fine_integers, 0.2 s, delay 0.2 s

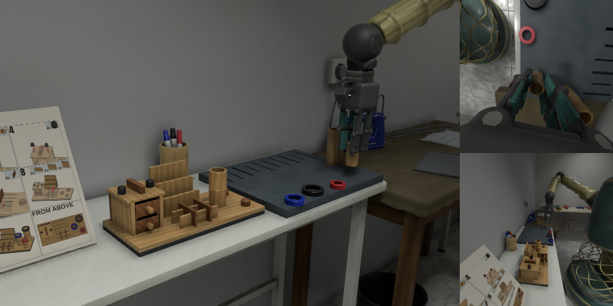R 516 -200 103, 0 -2 -100, 95 -32 1, 25. Camera 21 766 377, 65 -71 -28, -73 -68 2
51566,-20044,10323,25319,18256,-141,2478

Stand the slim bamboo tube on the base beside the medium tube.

53516,-10797,12432,25362,18283,-97,47
